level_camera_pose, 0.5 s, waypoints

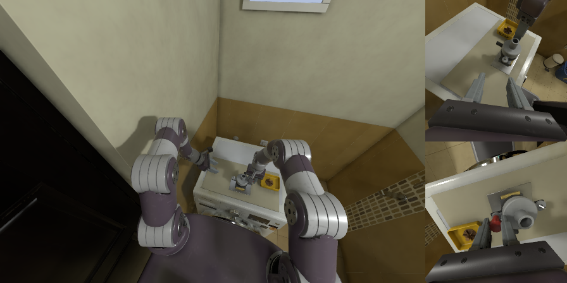R 241 791 408, -1 100 -1, -93 0 38, 24. L 22 736 461, 69 72 5, 8 -1 -100, 48. Base. Camera 914, 0 74 67, 100 0 0
R560698352499600499407500538024 L505684365569572505508499400048 B500500500

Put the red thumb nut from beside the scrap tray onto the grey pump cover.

R560697352499600499492501600000 L505684365570571505509499400048 B501500500
